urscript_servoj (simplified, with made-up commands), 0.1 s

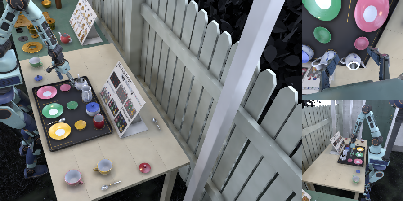R joints 32 26 11 139 22 9 -72, 364 -94 120, 16 8 -98, -47 88 0, 106. Torso joints 401. Base. Camera 126 -1606 1443, 36 61 -70, 90 -44 9
servoj([0.5547, 0.4592, 0.1833, 2.4256, 0.3812, 0.1589, -1.2629])
rq_move(60)
set_torso([0.401])
set_base([0.000, 0.000, 0.0000])

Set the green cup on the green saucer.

servoj([0.2544, 0.4586, 0.0807, 2.3885, 0.4261, 0.2043, -1.2403])
